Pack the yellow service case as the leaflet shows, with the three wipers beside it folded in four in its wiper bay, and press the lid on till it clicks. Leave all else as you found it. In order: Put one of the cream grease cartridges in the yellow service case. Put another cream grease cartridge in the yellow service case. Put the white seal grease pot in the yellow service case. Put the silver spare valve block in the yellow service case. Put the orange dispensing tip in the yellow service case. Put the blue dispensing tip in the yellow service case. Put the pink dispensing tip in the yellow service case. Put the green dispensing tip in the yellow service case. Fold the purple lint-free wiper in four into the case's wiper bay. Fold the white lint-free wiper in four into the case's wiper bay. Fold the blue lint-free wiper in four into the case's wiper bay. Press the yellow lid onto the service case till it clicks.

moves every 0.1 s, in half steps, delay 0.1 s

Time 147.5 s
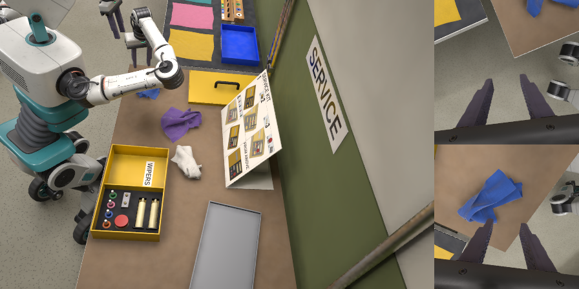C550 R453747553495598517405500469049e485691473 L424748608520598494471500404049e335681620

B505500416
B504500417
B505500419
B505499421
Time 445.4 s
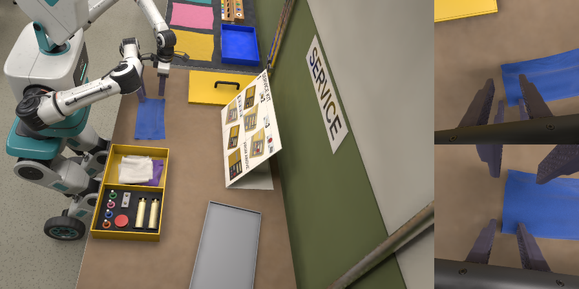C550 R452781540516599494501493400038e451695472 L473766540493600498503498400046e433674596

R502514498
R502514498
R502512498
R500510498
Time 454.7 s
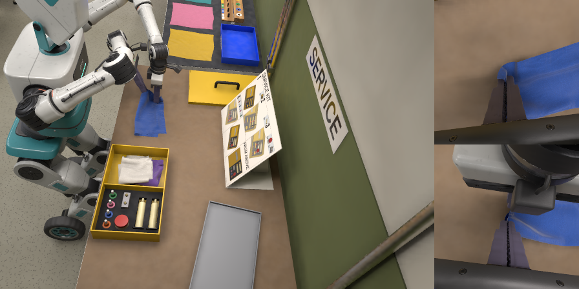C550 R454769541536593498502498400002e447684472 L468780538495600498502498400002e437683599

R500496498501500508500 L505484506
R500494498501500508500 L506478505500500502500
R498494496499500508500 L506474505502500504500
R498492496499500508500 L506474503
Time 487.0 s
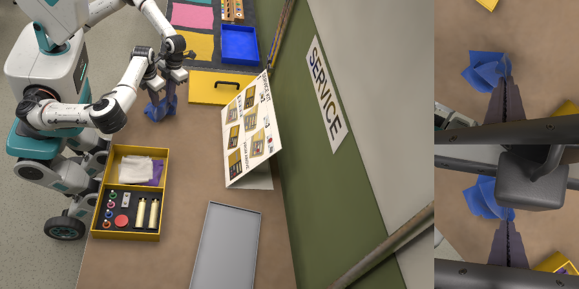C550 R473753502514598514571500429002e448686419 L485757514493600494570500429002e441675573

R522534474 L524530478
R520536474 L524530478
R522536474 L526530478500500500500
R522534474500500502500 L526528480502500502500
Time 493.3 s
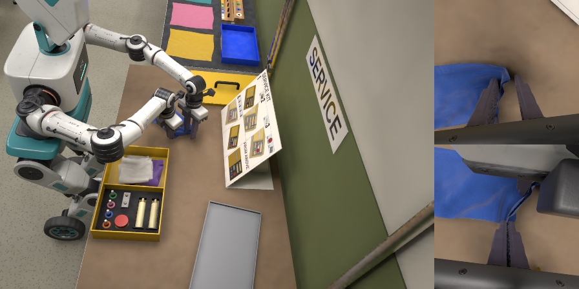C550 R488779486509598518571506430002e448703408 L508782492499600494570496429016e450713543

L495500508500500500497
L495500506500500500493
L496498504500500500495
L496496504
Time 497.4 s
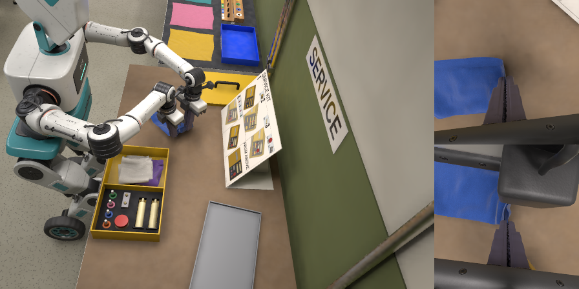C550 R491769483514598513571499429002e447696408 L505772496495600495570500429002e450706548

R484454523 L482456523
R482456525 L480456524
R482456525 L480458524
R480456524 L482458525
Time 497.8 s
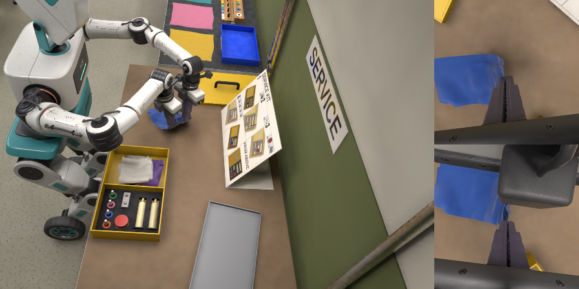C550 R488759488514598513571499429002e447691411 L501762501496600495570500429002e451699558

R480456524 L482458525
R482456527 L480456526
R482456527 L480458526
R482456527e496472522 L482458525
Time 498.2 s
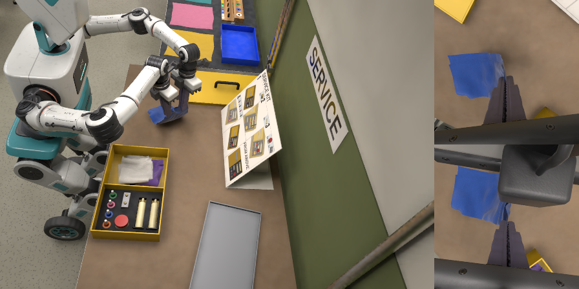C550 R484749493514598513571499429002e447686415 L497753506496600495570499429002e450694566

R480458524e494472522 L482458525
R480458526e496474522 L480458526
R479460528 L477460528
R477460528 L477460528
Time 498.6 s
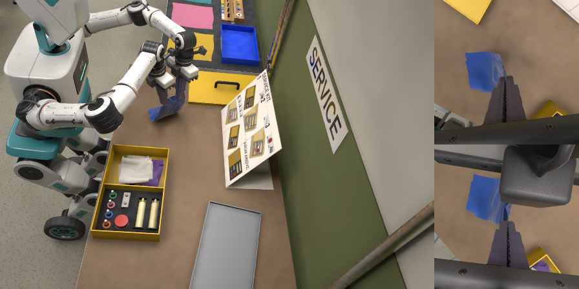C550 R479740499514598513571499429002e446680420 L493744512496600495570500429002e448689573

R477460528 L477460528
R479460528 L477460528
R479460528 L479460528
R477460528 L479460530
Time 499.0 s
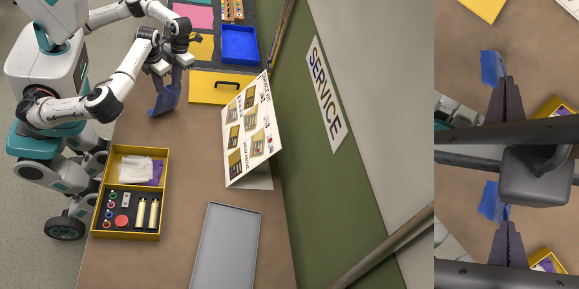C550 R475731505514598513571499429002e445676426 L488735518496600495570500429002e445685579

R477460528 L477460528
R479460530 L477460528
R479460528e487474531 L479460528e480474520
R480458526 L480458526e474466518
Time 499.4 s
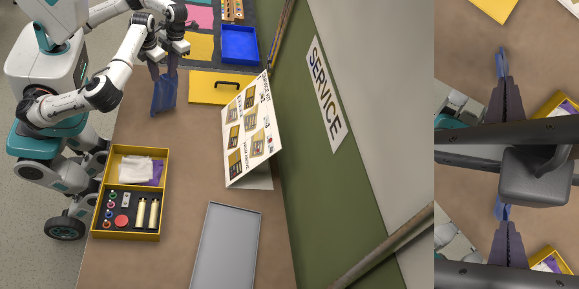C550 R470722512514598513571499429002e443671432 L483726524496600495570500429002e441680585

R480456524 L482454525e475468514
R482454523 L482454523e477470510
R484454523 L484456523e473468508
R484456523 L484456523e471464506
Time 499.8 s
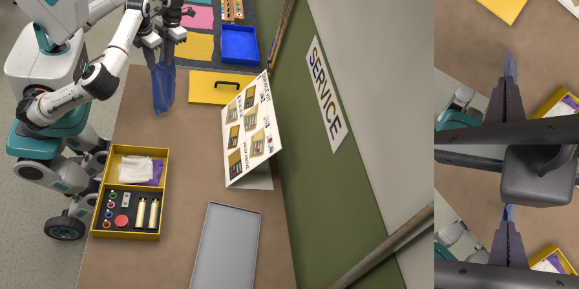C550 R466712517514598513571499429002e440666438 L479716530495600495570500429002e436673587

R484460521 L484458521e472466504
R489470515 L489468515e480478502
R493482509 L493482509
R498492504 L498492504
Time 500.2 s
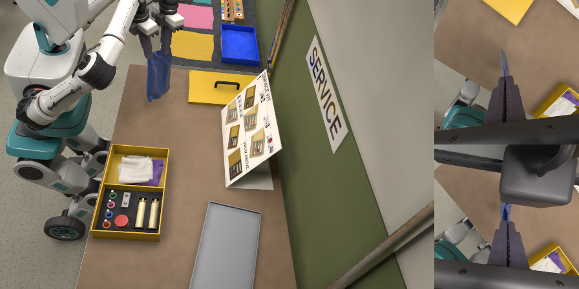C550 R463705521514598513571499429002e438663443 L476709534495600495570500429002e431668588

R500498502
hold
R500500500
L500500500
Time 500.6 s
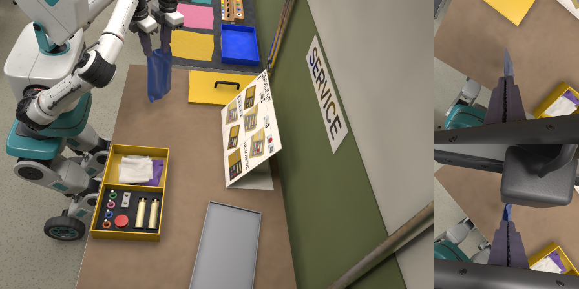C550 R463704521514598513571499429002e438663443 L476708534495600495570500429002e431668588

hold
hold
hold
hold
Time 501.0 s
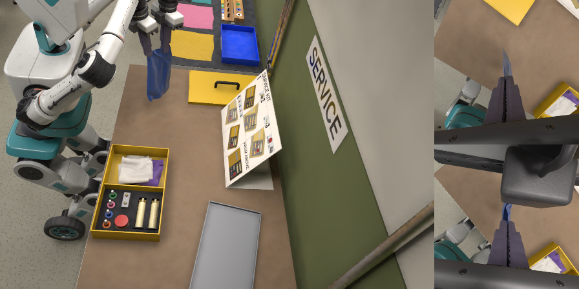C550 R462704521514598513571499429002e438663443 L476708534495600495570500429002e431668588

hold
hold
hold
hold
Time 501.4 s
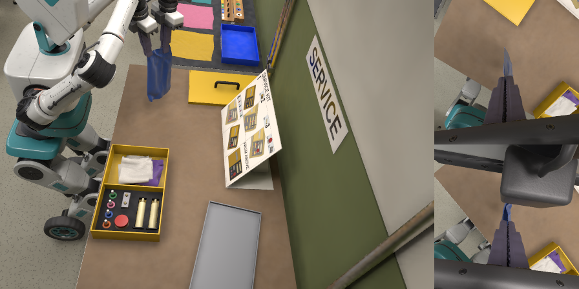C550 R463704521514598513571499429002e438663443 L476708534495600495570500429002e431668588

hold
hold
hold
hold
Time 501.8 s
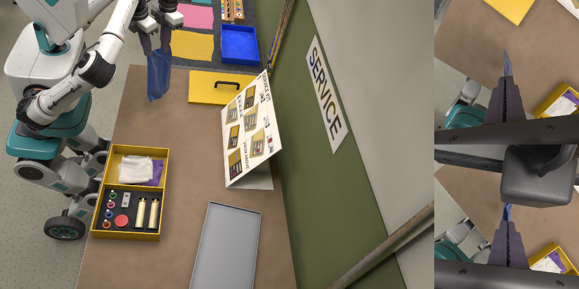C550 R463704521514598513571499429002e438663443 L476708534495600495570500429002e431668588

hold
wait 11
R500492498 L498492500
R502484498 L498484500e493486491
R500480498 L498480498e489482489
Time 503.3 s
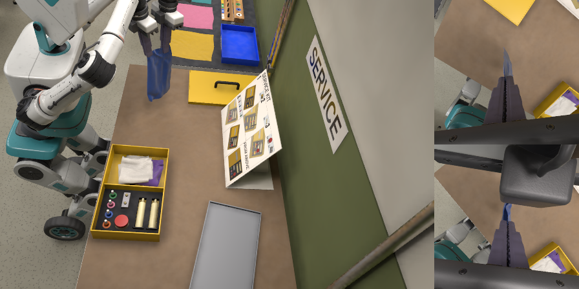C550 R463703521514598513571499429002e437663444 L476707534495600495570500429002e431667587

R500482498 L498482498e491484489
L500488500e495492494
Le496498498
hold
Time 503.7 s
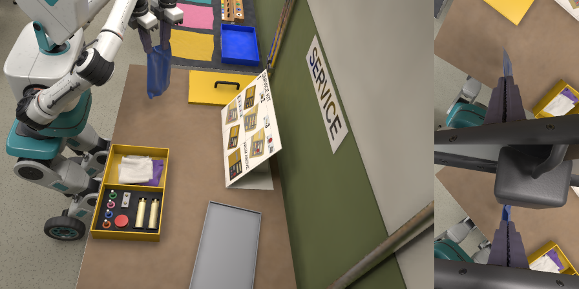C550 R463700520514598513571499429002e437662444 L476704534495600495570500429002e429665586

R500498500
hold
hold
hold
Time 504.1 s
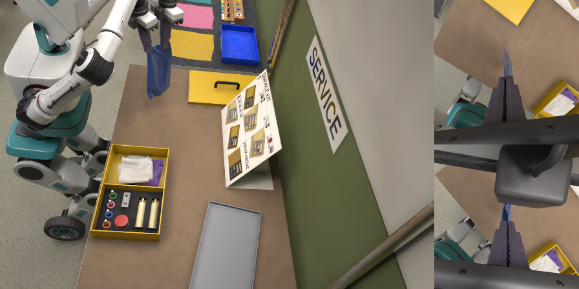C550 R463700521514598513571499429002e437662444 L476704534495600495570500429002e429664586

hold
B500500498
B500500490
B500500479
L500500498 B500500467
B500500456
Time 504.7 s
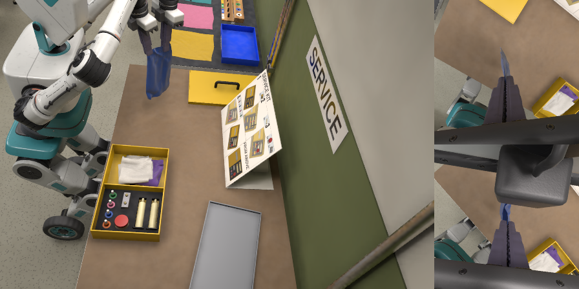C550 R463700515514598512567499425002e433662440 L477704527495600495566500425002e434665582

R500500498 L500500498 B500500447
B500500439
R500500498 L500500498 B500500432
B500500427
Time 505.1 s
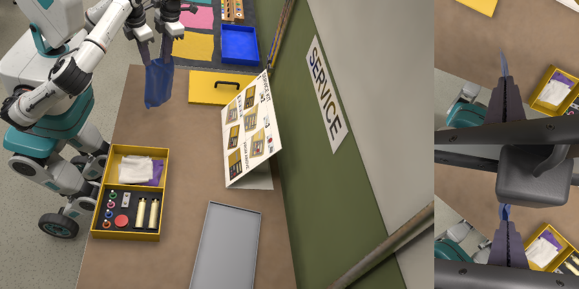C550 R464700500516598510554499416002e424662432 L480704510494600496554500416002e443665572

R500500498500502500500 B500500424
B500500423
B500500423
B500500425
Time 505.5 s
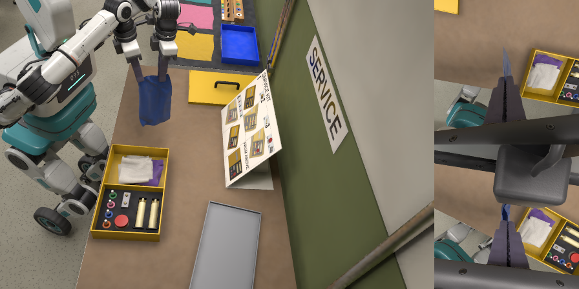C550 R460700477518598506533500406002e406662421 L478704483493600498533500406002e456665553

B500500429
B500500435
B500500443
B500500452
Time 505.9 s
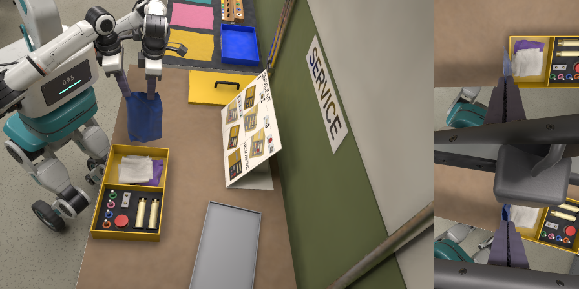C550 R451700456519598502511500401002e383662413 L470704459493600500511500401002e466664528

R502500502 B500500462
B500500473
L500500502 B500500485
R500500502 L502500504
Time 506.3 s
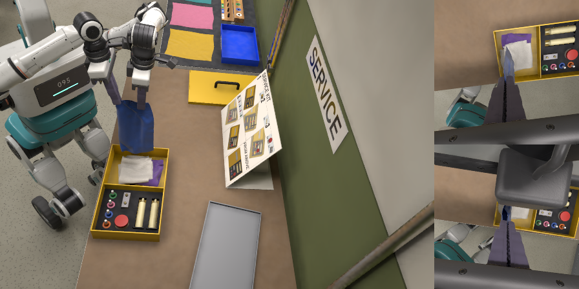C550 R447700449519598500502500400002e376662412 L466704450493600500502500400002e467664520

L502500502
hold
hold
hold
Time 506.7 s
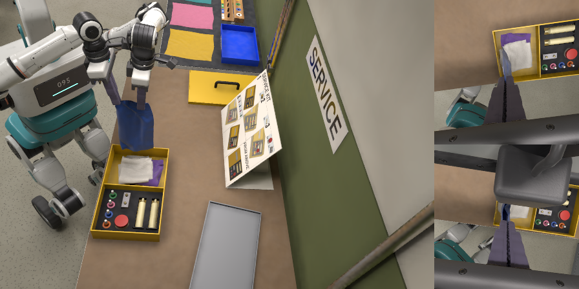C550 R447700450519598500502499400002e376662412 L466704450493600500502500400002e468665520

hold
hold
hold
hold
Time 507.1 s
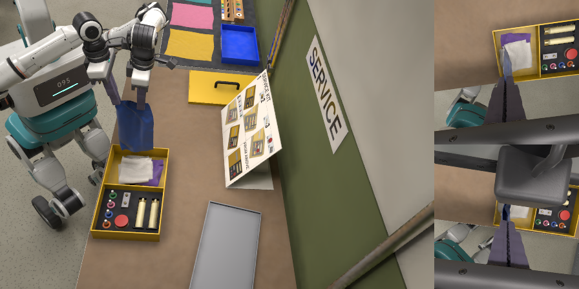C550 R447700450519598500502499400002e375662412 L466704450493600500502500400002e468665520

hold
hold
hold
hold
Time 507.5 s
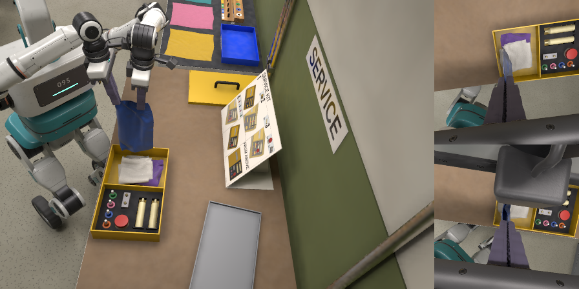C550 R447700450519598500502499400002e375662412 L466704450493600500502500400002e468665520

hold
hold
hold
hold
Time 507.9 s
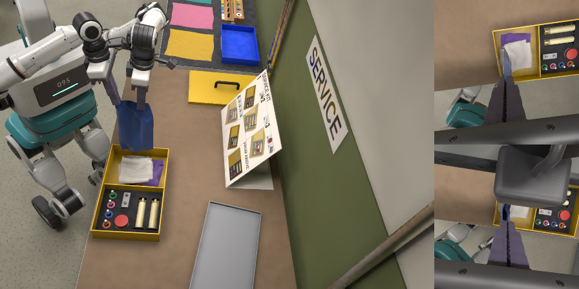C550 R447700450519598500502499400002e375662412 L466704450493600500502500400002e468665520

hold
hold
hold
hold
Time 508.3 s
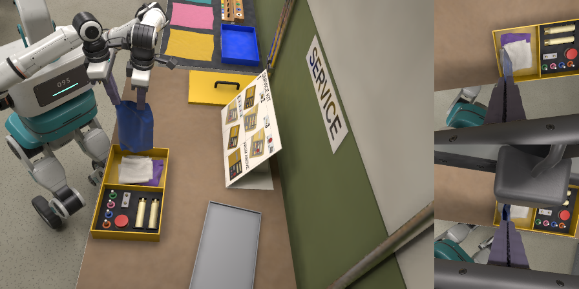C550 R447700450519598500502499400002e375662412 L466704450493600500502500400002e468665520

hold
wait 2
R498504500 L498504500
R498512500 L498510500
R496520498 L496520498
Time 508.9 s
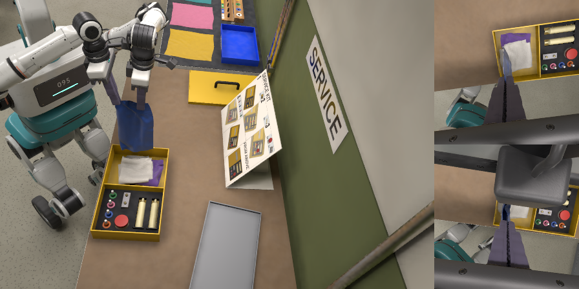C550 R447701450519598500502499400002e375662412 L465704450493600500502500400002e468665520

R494528497 L494530497
R494532497 L494534497
R494534495502498500500 L494534495
R494534495 L495534494
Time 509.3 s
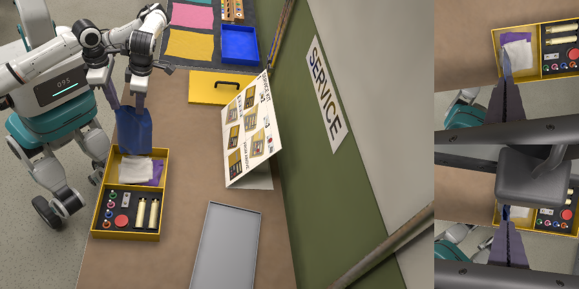C550 R446706449519598500502499400002e374664409 L464710450493600500502500400002e470666521

R495534494 L495534492
R497532490 L495532490
R497530484 L497530486
R500530480 L500530482
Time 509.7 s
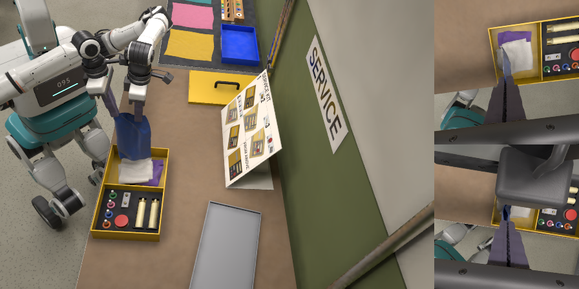C550 R445714447519598501503500400002e373668403 L463718447493600500502500400002e472669520

R500530480e491508485 L500528480
R500526476 L500526476
R500522476 L500524474
R500524474 L502524474
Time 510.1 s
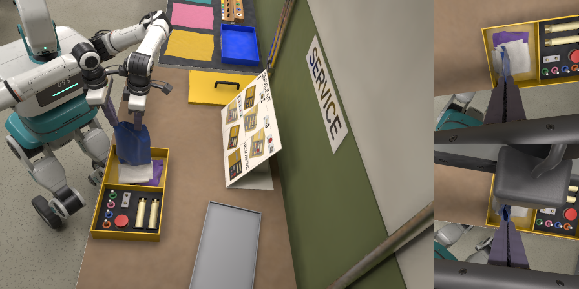C550 R445719443519598501503500400002e372670400 L463723443493600500502500400002e472671517

R500524474 L502524474
R502524474 L500524474
R502524474 L500524474
R500526474 L502524474
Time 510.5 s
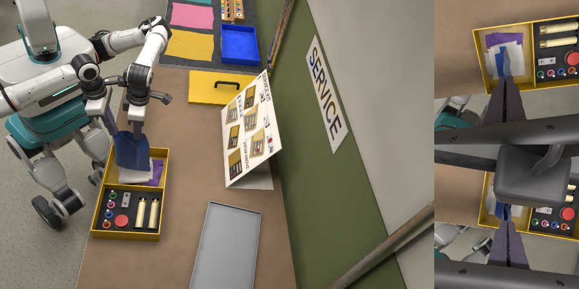C550 R445725437519598501503500400002e370674396 L463729437493600500502500400002e471674511

R500524474 L502524474
R500524474 L500524474
R500524476 L500524476
R500524476 L500524476
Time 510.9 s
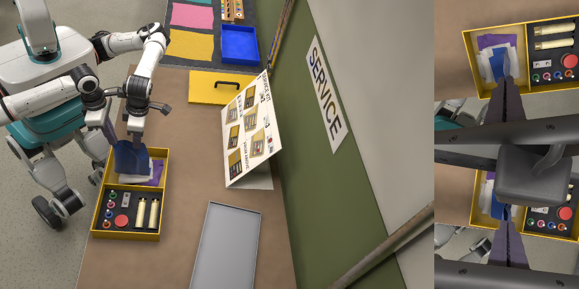C550 R445731431519598501503500400002e368677392 L463734431493600500502500400002e470677505

R500524476 L500524476
R500526474 L500524474
R502526476 L502526476
R502526478 L502526476
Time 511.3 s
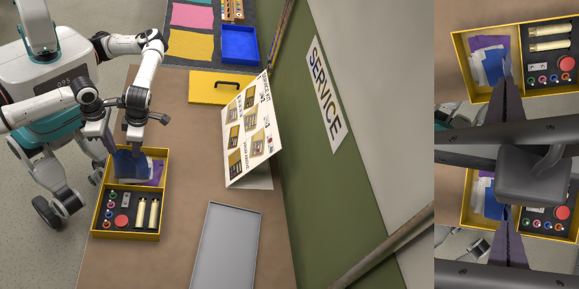C550 R445736425519598501503500400002e367681389 L464740426493600500502500400002e469680500

R500526476 L502524476
R500526474e491508491 L500524476
R500526476 L500526476
R502524478 L500526478
